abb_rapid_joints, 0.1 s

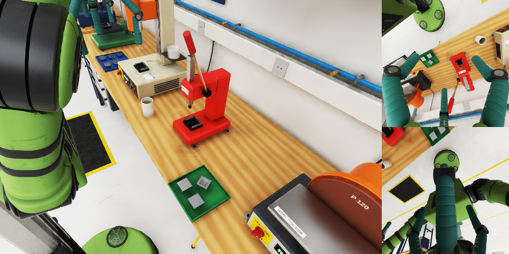R joints 166 25 -107 83 -23 115 -117, 266 -106 679, 0 0 -100, 0 -100 0, 102. L joints 162 39 -109 94 -33 115 -122, 296 186 637, 0 0 -100, 0 100 0, 102. Torso joints 933. Camera 174 -534 841, 41 61 -68, 84 -54 3
T_ROB_R: MoveAbsJ [166.0,25.0,-107.2,82.9,-22.9,115.2,-116.8], vmax, fine, tool0;
T_ROB_R: g_MoveTo 102.0;
T_ROB_L: MoveAbsJ [161.9,39.5,-108.6,93.7,-32.6,115.1,-121.6], vmax, fine, tool0;
T_ROB_L: g_MoveTo 102.0;
Set_torso [932.7];

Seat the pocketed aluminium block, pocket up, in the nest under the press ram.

T_ROB_L: MoveAbsJ [161.7,39.7,-108.8,94.0,-32.5,114.7,-121.1], vmax, fine, tool0;
